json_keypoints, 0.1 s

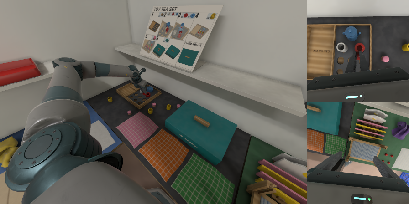R 410 -323 1147, 0 0 -100, 0 -100 0, 128. L 654 571 842, 41 3 -91, 8 -100 0, 13. Base. Head 38 42. Camera 120 52 1390, 58 46 -67, 62 -79 0
{"right": {"points": [410.3, -322.6, 1267.3, 410.1, -248.6, 1147.3, 410.1, -396.6, 1147.3]}, "left": {"points": [605.1, 568.0, 951.3, 655.6, 555.0, 842.0, 653.2, 587.6, 841.9]}, "base": [0.0, 0.0, 0.000], "head": [0.663, 0.733]}

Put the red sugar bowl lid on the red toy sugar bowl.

{"right": {"points": [410.1, -322.7, 1267.3, 410.0, -248.6, 1147.4, 410.0, -396.6, 1147.3]}, "left": {"points": [636.0, 564.7, 948.8, 686.1, 550.2, 839.7, 685.9, 580.2, 839.7]}, "base": [0.2, -0.2, 0.000], "head": [0.661, 0.733]}
